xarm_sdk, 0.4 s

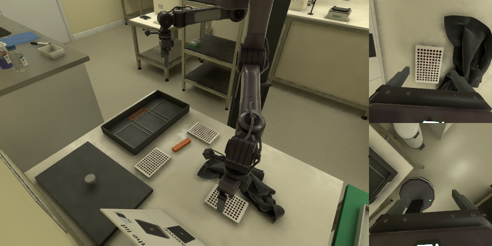R 310 -227 142, 7 0 -100, 0 -100 0, 110. L 218 561 58, 0 0 -100, -74 -67 1, 107. Base. Camera 429 866 671, -15 -72 -67, -98 21 0
right.set_servo_cartesian([309.8, -227.4, 141.9, 180.0, -3.9, 0.2])
right.set_gripper_position(850)
left.set_servo_cartesian([217.9, 561.4, 58.1, 179.7, 0.1, -47.6])
left.set_gripper_position(827)
base.move(0.0, 0.0, 0.0)

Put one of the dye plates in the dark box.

right.set_servo_cartesian([309.9, -227.2, 141.9, 180.0, -3.9, 0.2])
left.set_servo_cartesian([222.8, 566.1, 55.7, 179.7, 0.1, -47.6])
base.move(0.1, 0.1, 0.0)
